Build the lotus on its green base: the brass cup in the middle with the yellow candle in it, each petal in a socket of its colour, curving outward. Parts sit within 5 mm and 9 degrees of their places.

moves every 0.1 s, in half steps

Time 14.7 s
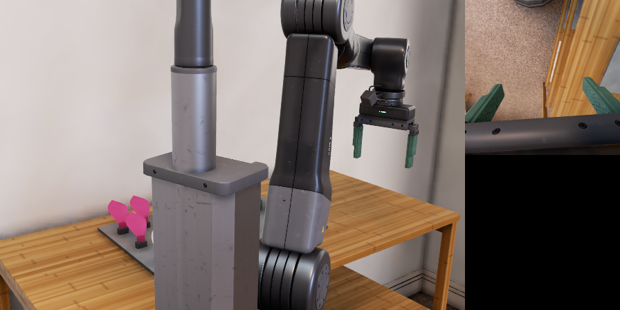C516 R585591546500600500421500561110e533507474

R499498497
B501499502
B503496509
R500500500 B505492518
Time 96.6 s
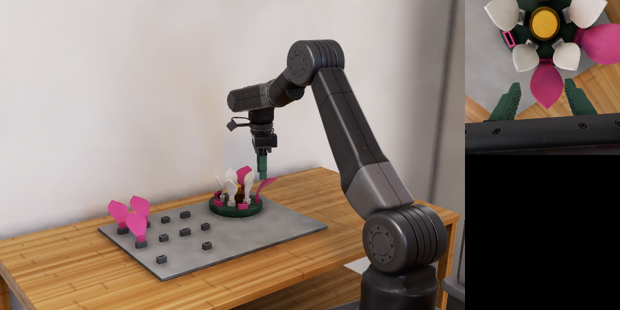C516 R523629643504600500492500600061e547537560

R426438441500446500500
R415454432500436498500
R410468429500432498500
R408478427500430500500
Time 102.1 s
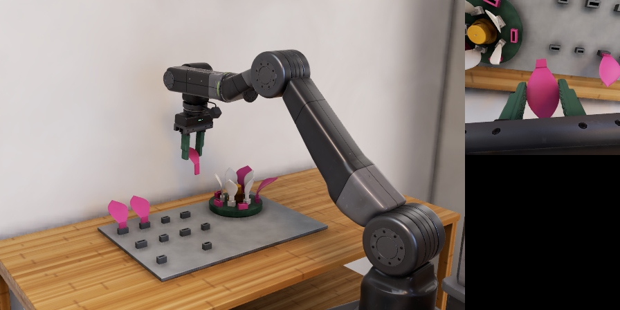C516 R474615637492600506434500425042e528544555

R562504598502490502500
R558514591502490500500
R543540570502492500500
R529560543
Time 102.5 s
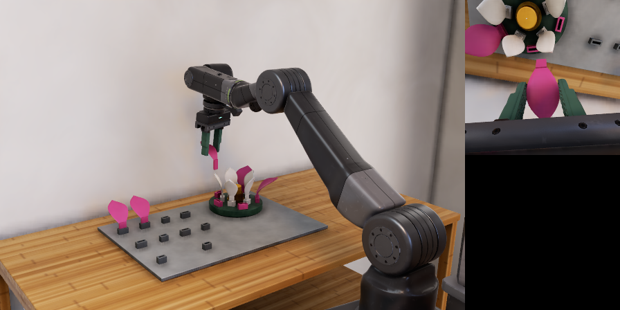C516 R485617654492599507439500420042e531555568

R514558519500498500500
R505540506
R500520500
hold
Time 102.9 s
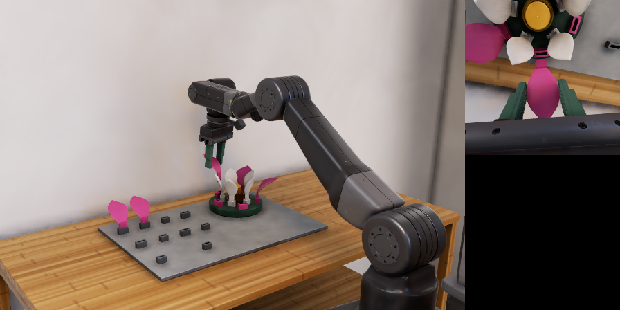C516 R488628659492599506441500420042e531559571

hold
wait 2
R500500496
hold
hold
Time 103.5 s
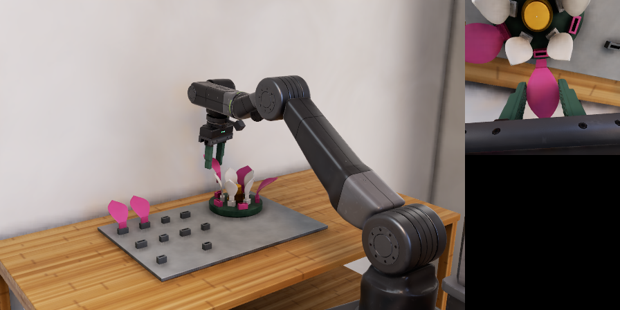C516 R488629659492599506441500420042e530559571

hold
R502512498
R504528498
R504534498
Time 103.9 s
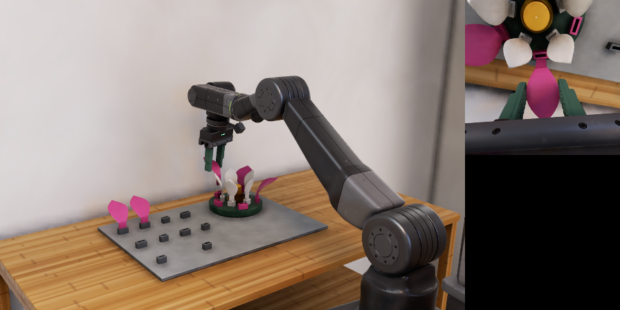C516 R488632658492599506441500420042e530560571

R502528500
R500522500
R502516498
R502516498
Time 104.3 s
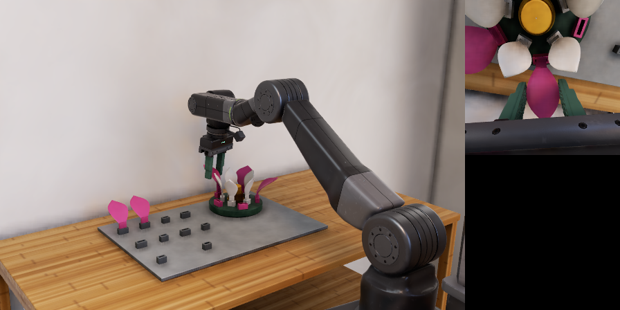C516 R488637659492599506441500420042e530561571

R502518498
R502522498
R502522498
hold
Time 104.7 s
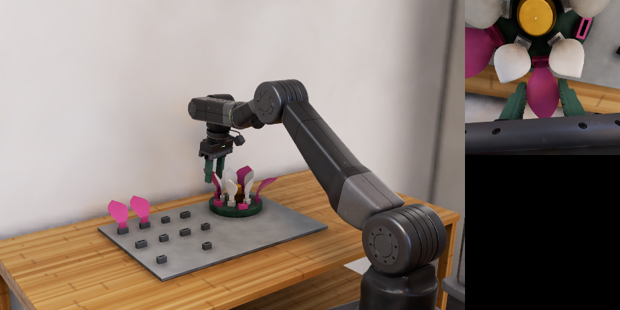C516 R488640659491599507441500420042e530562572

hold
hold
R504506496500500500519
hold
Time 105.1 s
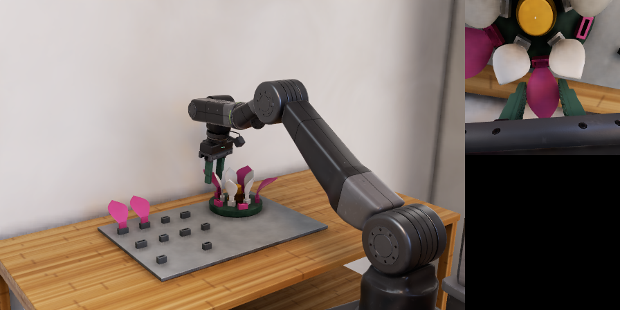C516 R488641659491599507441501420042e530562572

hold
hold
hold
hold
